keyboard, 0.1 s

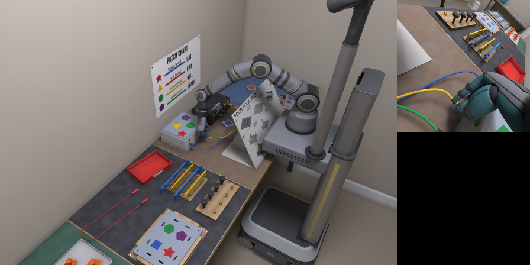R 25 1045 1222, 20 96 18, -41 25 -88, 4, tips 13 26 104, 20 42 106, 1 43 104. Base. Camera 1093, 0 64 77, 100 1 0

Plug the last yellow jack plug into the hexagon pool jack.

> a1 w1 x4
